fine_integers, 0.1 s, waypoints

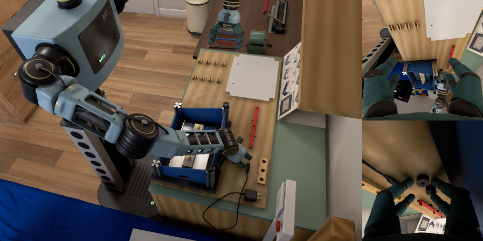R 571 -53 832, 20 34 -92, -86 51 0, 32, tips 19 -24 131, 19 24 131, -19 25 131, -19 -25 131. L 445 328 1060, -5 -35 -93, 99 -13 0, 100, tips 19 58 131, 19 -58 131, -19 -58 131, -19 58 131. Base. Camera 588 -615 1793, -23 56 -79, 96 27 -9
57077,-5281,83205,-13818,24128,2847,3231,1873,-2420,13112,1857,2431,13117,-1857,2459,13134,-1857,-2458,13124,44528,32809,106017,21640,18925,-3960,9970,1852,5819,13102,1857,-5771,13140,-1857,-5778,13128,-1857,5790,13094,0,0,0

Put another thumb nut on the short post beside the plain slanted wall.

57056,-5242,83231,-13800,24151,2813,2524,1872,-1920,13112,1857,1931,13117,-1857,1859,13134,-1857,-1958,13124,44534,32807,106015,21770,18762,-3946,10013,1853,5808,13148,1857,-5848,13100,-1857,-5773,13143,-1857,5821,13087,92,-34,6
